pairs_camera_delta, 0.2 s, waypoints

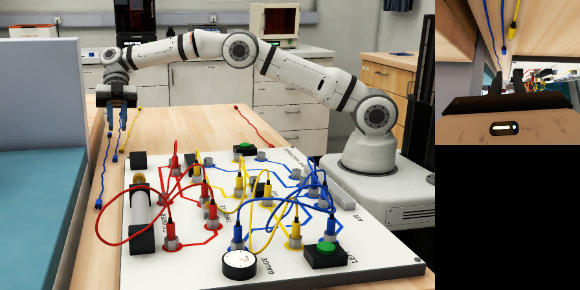R -267 -53 1170, 14 85 -50, 96 0 27, 22. Base. Camera 402, 0 -95 -31

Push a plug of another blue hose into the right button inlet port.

position x=-10 y=+18 z=+14 rotation rx=+0.0 ry=+5.7 rz=-2.9 | base forward=+0 left=+0 turn_left=+0.0
